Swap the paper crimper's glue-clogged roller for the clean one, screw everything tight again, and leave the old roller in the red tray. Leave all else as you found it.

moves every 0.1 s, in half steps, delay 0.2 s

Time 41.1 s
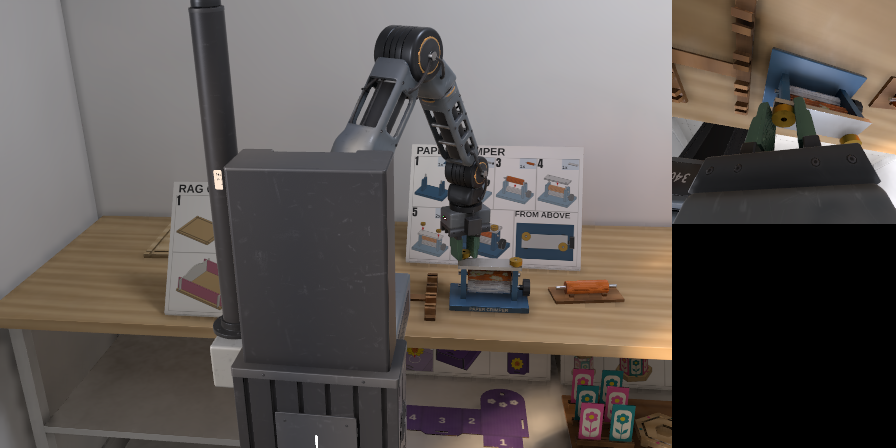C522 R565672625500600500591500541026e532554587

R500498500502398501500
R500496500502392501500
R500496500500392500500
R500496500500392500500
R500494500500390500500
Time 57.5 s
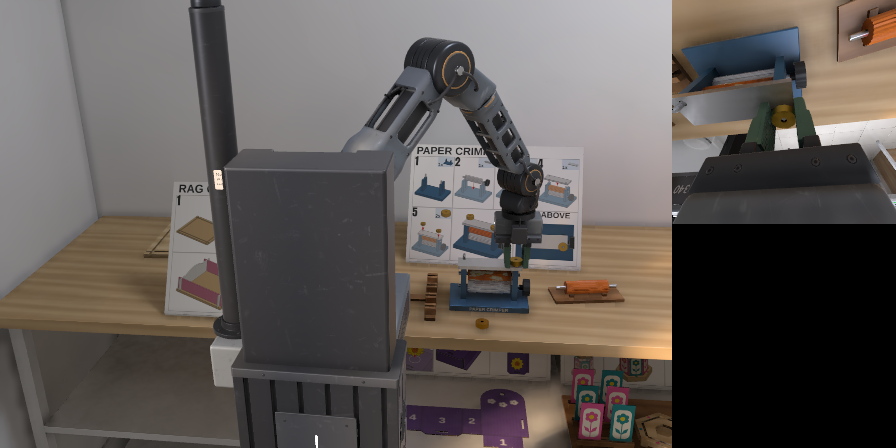C522 R592673614501600500599499510026e545560582

R497500500499384502500
R497500500499384502500
R497500500499384502500
R497500500499384502500
R497500500499382502500
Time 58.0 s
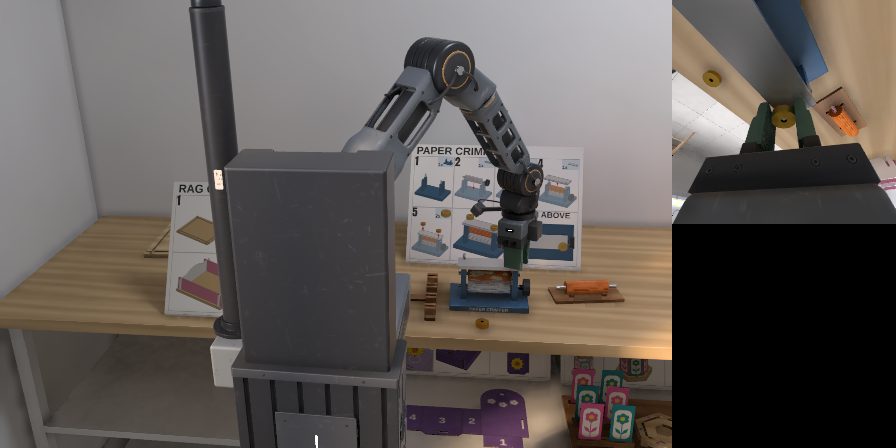C522 R592673614501600500534500594026e545560582

R498500499499384502500
R498500499499384502500
R498500499499384502500
R498500499499384502500
R498500499499384502500
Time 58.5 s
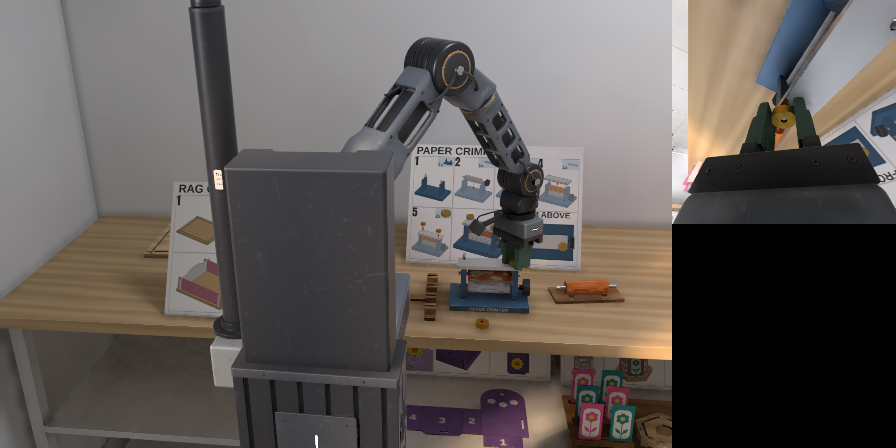C522 R592673614500600501430500571026e545560582

R498500499500384500500
R498500499500382500500
R498500499500382500500
R498500499500382500500
R498500499500384500500
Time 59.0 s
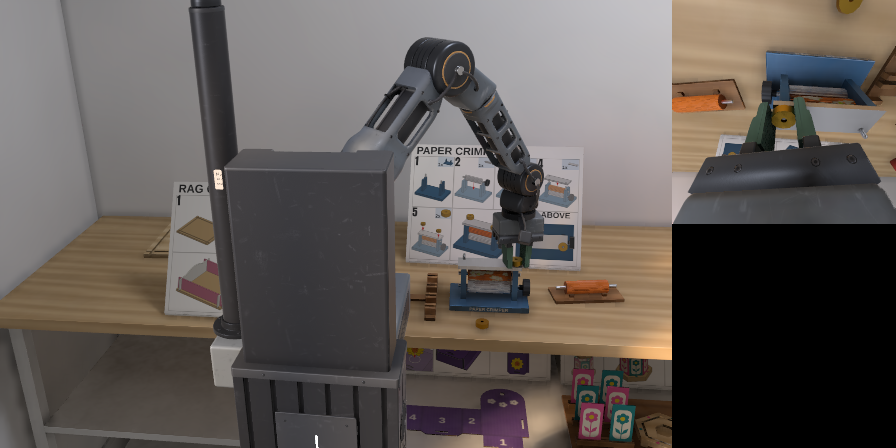C522 R591673614500600500405500468026e545560582

R498500499500388500500
R498500499500400500510
R498500499500436500509
R500500500500470500500
R500500500
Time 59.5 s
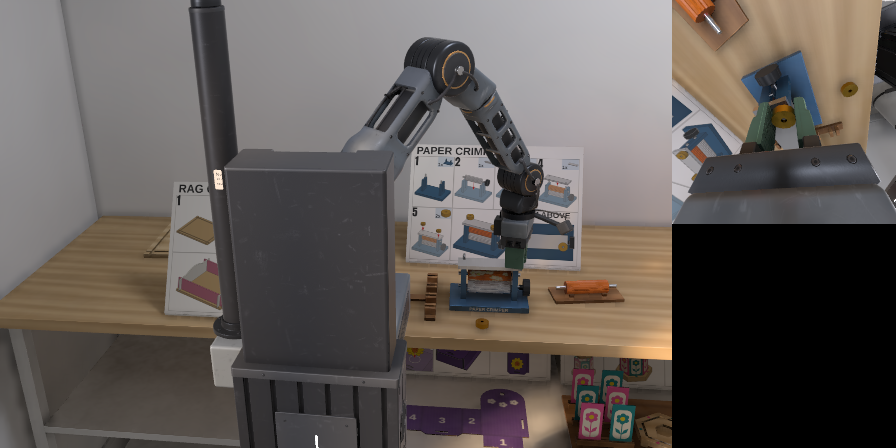C522 R591673614500600500477500403026e545559582

R500500500500498500500
hold
hold
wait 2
R500500500500540500500
R500500500500582500500
